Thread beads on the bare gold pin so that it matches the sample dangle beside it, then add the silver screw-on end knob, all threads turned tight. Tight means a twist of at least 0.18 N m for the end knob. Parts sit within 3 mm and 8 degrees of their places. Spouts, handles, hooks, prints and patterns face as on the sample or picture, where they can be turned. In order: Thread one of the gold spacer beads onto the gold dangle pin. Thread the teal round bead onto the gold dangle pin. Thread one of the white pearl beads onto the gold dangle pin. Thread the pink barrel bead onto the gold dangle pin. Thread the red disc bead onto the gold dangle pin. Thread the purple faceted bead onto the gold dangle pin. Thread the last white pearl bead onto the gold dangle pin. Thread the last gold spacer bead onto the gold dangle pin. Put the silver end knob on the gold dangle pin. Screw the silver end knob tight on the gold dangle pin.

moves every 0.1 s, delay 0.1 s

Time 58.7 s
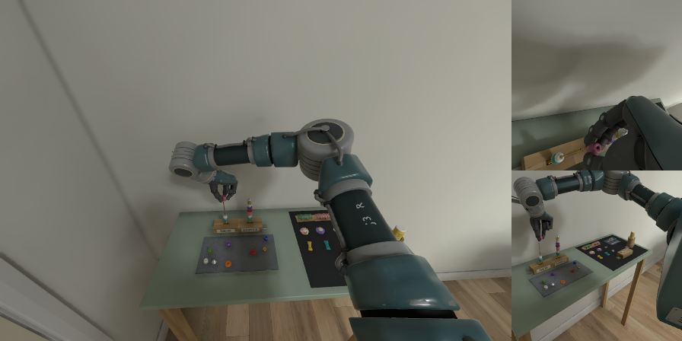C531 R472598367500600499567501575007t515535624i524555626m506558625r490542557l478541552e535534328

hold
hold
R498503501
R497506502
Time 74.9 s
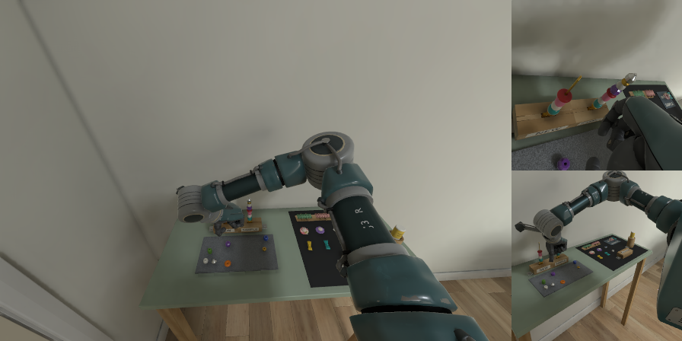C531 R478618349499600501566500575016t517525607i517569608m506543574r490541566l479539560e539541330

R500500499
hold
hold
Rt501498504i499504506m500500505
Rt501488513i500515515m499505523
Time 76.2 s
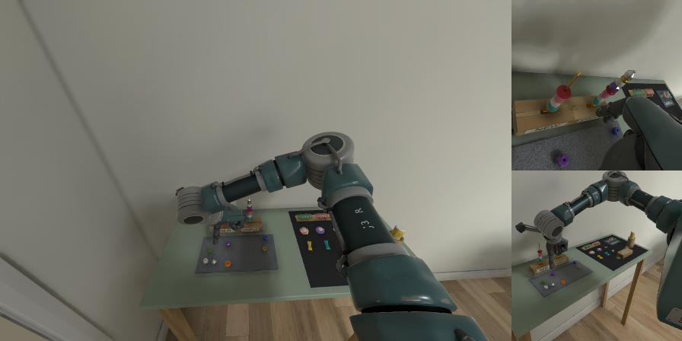C531 R478618348500600500566500575096t515488623i524605625m506606626r490541566l479539560e539541330

R491509498t500511501i500489500m500489499
R484516498t500512500m500488500
R479520498t500511500i500493499m500487501
R481519498t500512500i500489500m500488501
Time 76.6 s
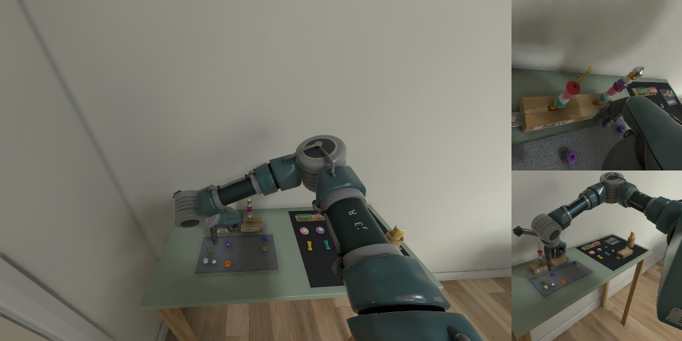C531 R475622348500600500566500575078t515500624i523592626m506594625r490541566l479539560e535544330

R487512498t500513500i500488500m500488500
R494505499t500511500i500489500m500488500
Rt500510500i500488500m500487500e495499499
R500500499t500509500i500490500m500495500
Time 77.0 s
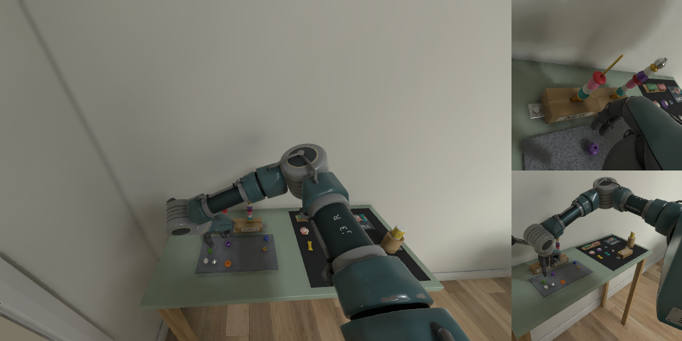C531 R469628348500600500566500575050t515514624i523579625m506579626r490541566l479539560e529548330

Rt500508500i500495500m500495500
Rt500503500i500497500
Rt500499500m500499500
R500500499t500505499i500495499m500496499r500500499l500500499
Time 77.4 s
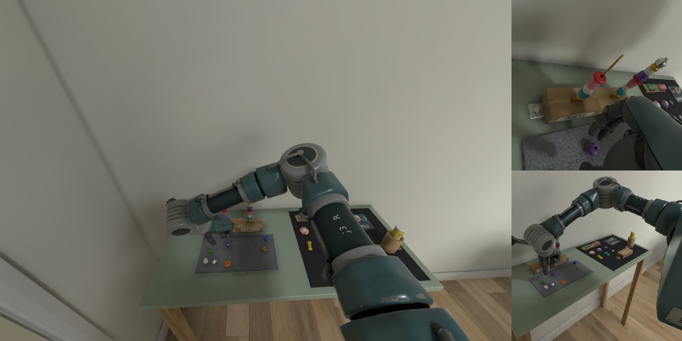C531 R469628348500600500566500575032t515523625i523570626m506570626r490541566l479539560e529548330

R505503499t500502500i500499500m500499500r500499500l501500500
R510507499500501499500
R513512499m500501500l500500501
R513515499i500501500
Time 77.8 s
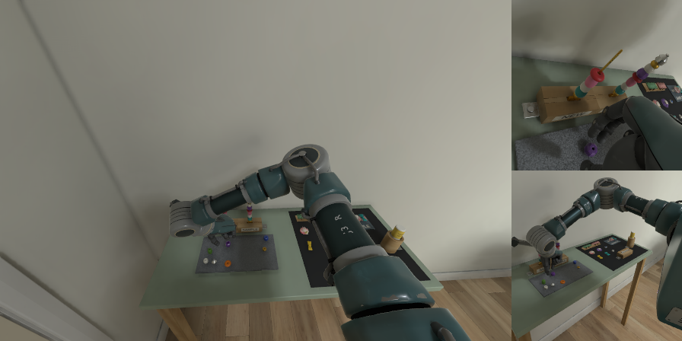C531 R472630348500600500567500575029t515525624i523568625m506569626r490540566l479539559e530548331

R509515499
R503512499e498503500
R500507499e497502500
R499502499
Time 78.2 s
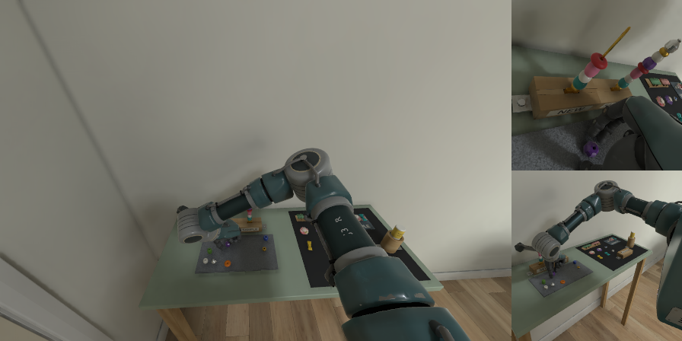C531 R475635348500600500567500575029t515525625i523569625m506569625r490540566l478539560e532551331

hold
hold
Rt500504500i500497500m500497500
Rt500506500i500495500m500495500
Ri500495500
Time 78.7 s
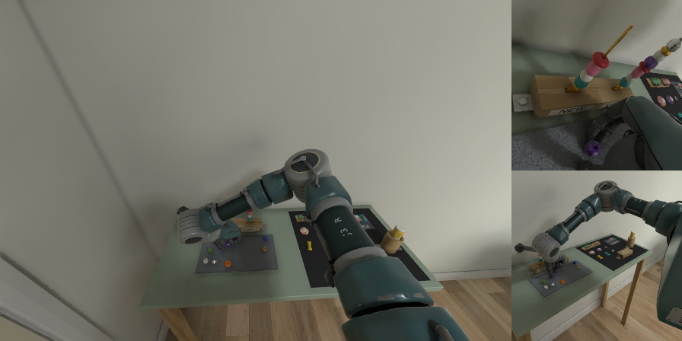C531 R475636348500600500567500575027t515525625i523568625m506568625r490540566l478539560e532552331

Rt500506500i500495500m500495500
Rt500505500i500495500m500495500
Rt500505500i500495500m500495500
Ri500494500m500495500
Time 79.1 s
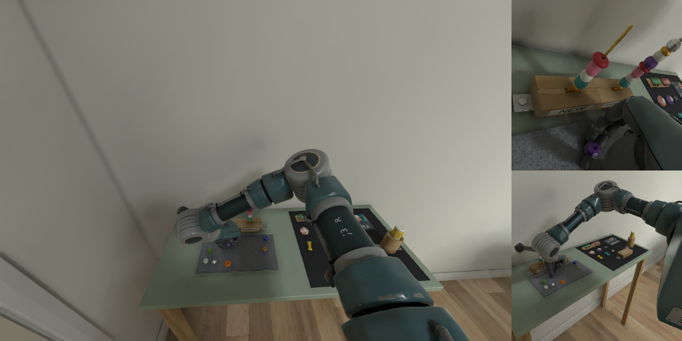C531 R475636348500600500567500575016t515531625i524562626m506562625r490540566l478539560e532552331

Rt500504499i500499500m500499500
Rt500508497i500498498m500498498r500501498l501501498
Rt501510497i499498498m500497498r500500497
Rt501511497i499495498m500495498l501500497
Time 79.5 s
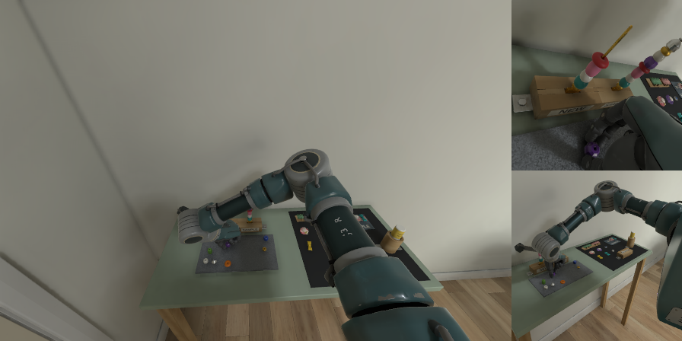C531 R475636348500600500567500574014t515532625i524561625m506561625r490540565l479539559e532552331

Rt500507499i499496500m500496499r500500497l500500497
Rr500500497
Rl500500498
Rt501508498r500501498l500501498
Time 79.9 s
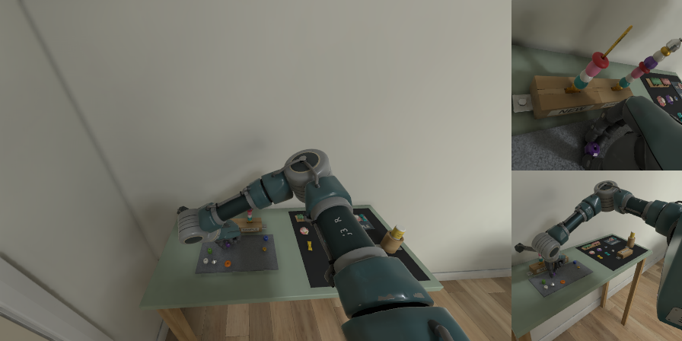C531 R475636348500600500567500574014t515532625i524560626m507561626r490540561l479539556e532552331

R499499499t501509497i500496498m500495498
R499494499t501508498r500501498
R499486499t501507498i500497499m499496499r500501499
R499474501
R499463505
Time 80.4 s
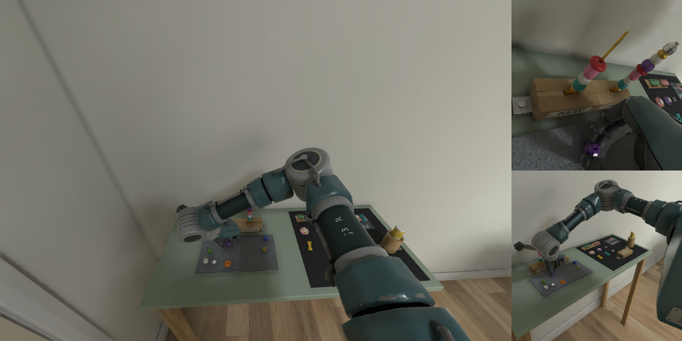C531 R475634348500600500567500574013t515532625i524560625m507561626r490541559l478540554e532550331

R498455510m500496498e506474496
R496450515500499500500
R496448518
R496450519
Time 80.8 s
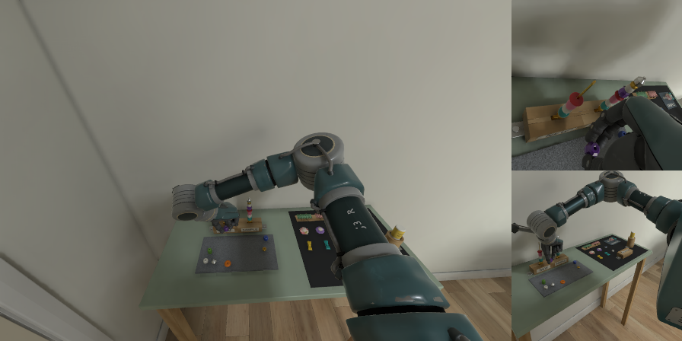C531 R474616353500600500566500575013t515532625i524560626m506561626r490541559l478540554e535540330

R496459524
R494471529e494489497
R495485526
R496495517
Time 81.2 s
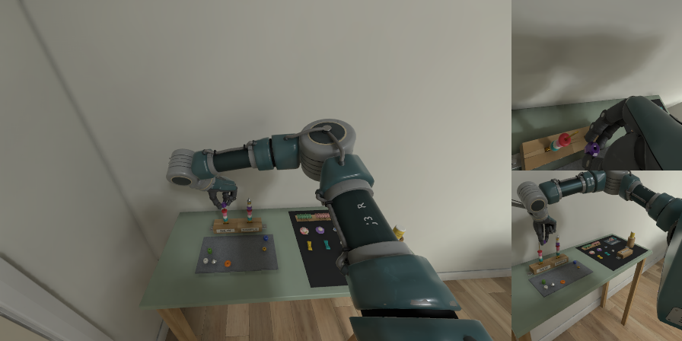C531 R472599363500600500566500575013t515532625i524560626m506561625r490541559l478540554e535534328

R498500507
R499500502
hold
R500500498501500500500
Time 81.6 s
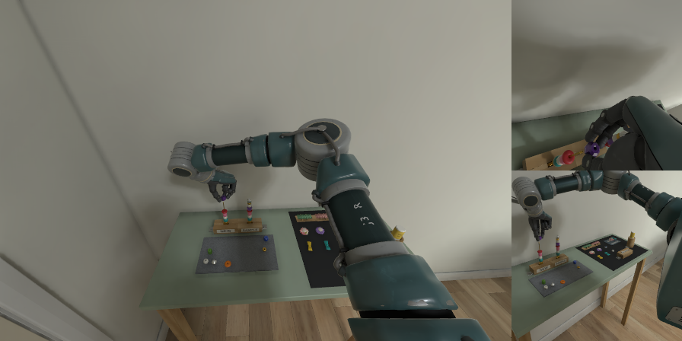C531 R471598368500600500566500575013t515532625i524560626m506561625r490541559l478540554e534534328

hold
hold
R498503500
R497506501
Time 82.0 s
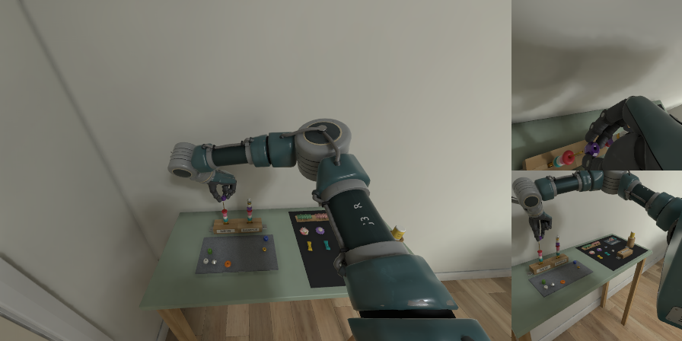C531 R471598368500600501566499575013t515532625i524560626m506561625r490541559l478540554e534534328

R498508500
R499507499
R500507499
R499507499
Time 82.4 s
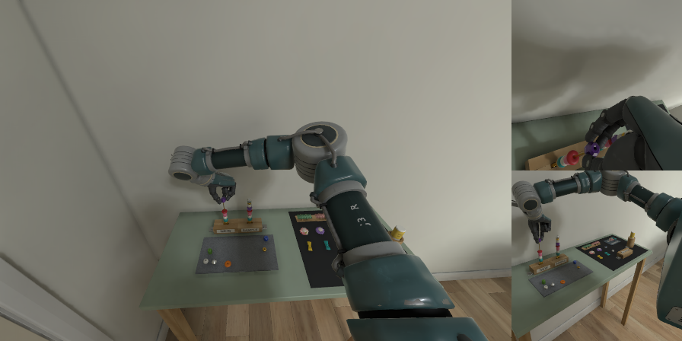C531 R471601369500600501566499575013t515532625i524560626m506561625r490541559l478540554e533536328

R499510499
R499512498i499496499
R500514498
R500515498
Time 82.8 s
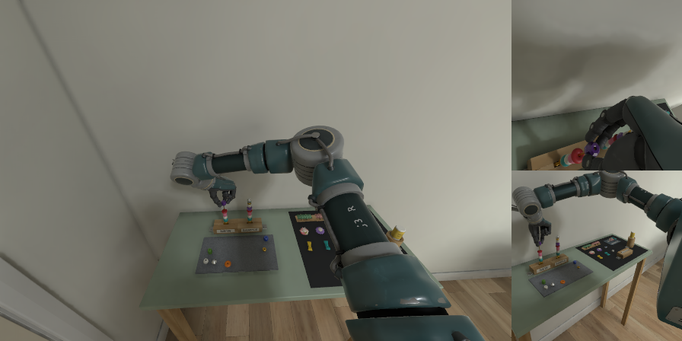C531 R470605369500600500566499575013t515532625i524560626m506561625r490541559l478540554e532538329

R500514499500500501500
R499511499
hold
hold
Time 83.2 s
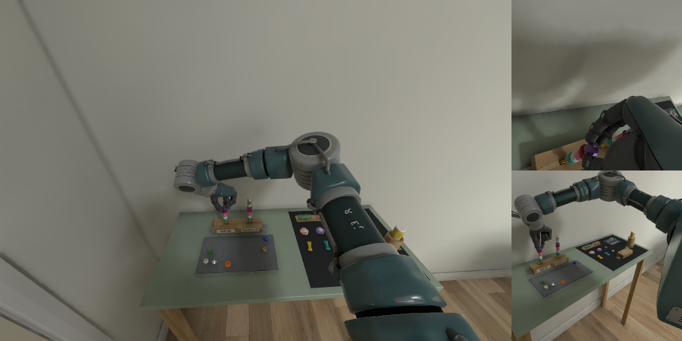C531 R471611369499600500566500575013t515532625i524560626m506561625r490541559l478540554e532542330

hold
hold
Rt501505499i499497499m500497499
Rt500502500i500499500m500499500
Rt500499500i500501500m500501500
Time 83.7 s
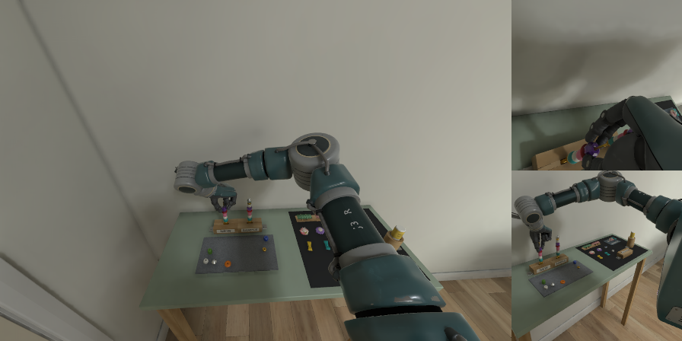C531 R470612369499600500566500575013t515532625i524560626m506561625r490541559l478540554e532542330

Rt500499500i500502500m500502500
Rt500498500i500502500m500502500
Rt500498500i500503500m500503500
Rt500495500i500506500m500505500r500500501l500500501
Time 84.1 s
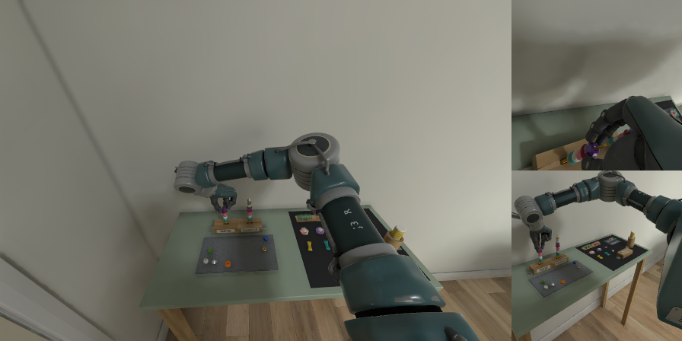C531 R470612369499600500566500575017t515530625i524562626m506563626r490541559l478540554e532542330

Ri500506500m500505500r500500502l500499502
Rl501498503
Rt500499499r500500502l501498503
Rr500500502
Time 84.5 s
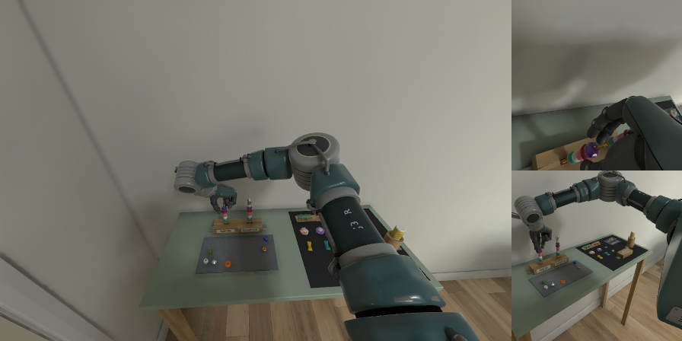C531 R470612369499600500566500575027t515525625i524568626m506568626r490541561l478539556e532542330

Rl500500502
Rr500500502
hold
R500500498r500500502l500501501
R503498496e502496499
R507495493i500498499m500499499r500499502l500500501
